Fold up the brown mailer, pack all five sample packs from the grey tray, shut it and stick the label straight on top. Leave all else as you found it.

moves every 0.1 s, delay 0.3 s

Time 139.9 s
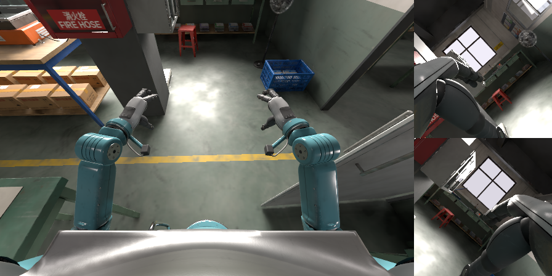C554 R544588343488574566488433573096t515488623i521606624m504606625e568611233 L444588343512574566487567427096t515512623i521394624m504394625e419611234 E500554

B555501502
B549501502
B542501502
B533501502
B524501501
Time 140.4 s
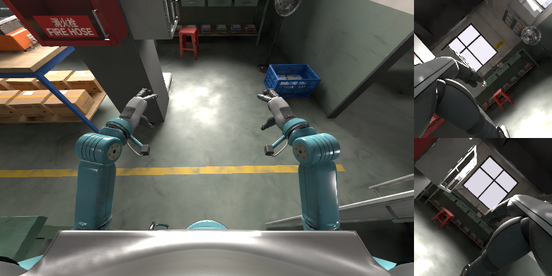C554 R544589343489575566488433574096t515488623i521606624m504606625e568611233 L444589343512574566487567427096t515512623i521394624m504394625e419611234 E500554

B514500500
B505500501
B503500504
B507500508
B513500513
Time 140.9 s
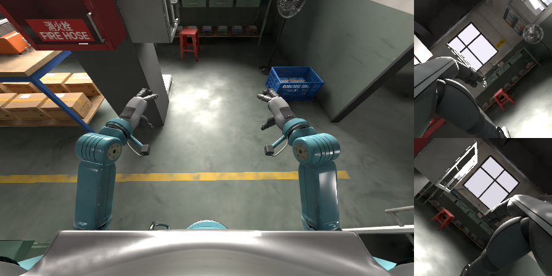C554 R544589343489575566488433574096t515488623i521606624m504606625e568611236 L444589343512574566487567427096t515512623i521394624m504394625e419611237 E500554

B520501519
B525501524
B529501529
B533501533
B538501538
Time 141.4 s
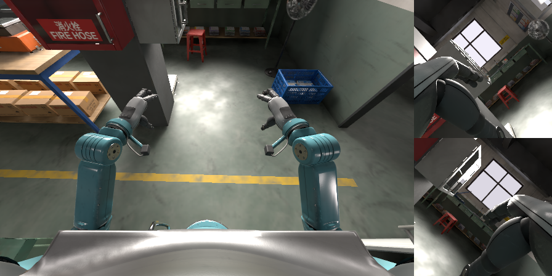C554 R544588343488574566488433573096t515488623i521606624m504606625e568611235 L444588343512574566487567427096t515512623i521394624m504394625e419611237 E500554

B542501542
B546502546
B550502550
B553503554
B557503557
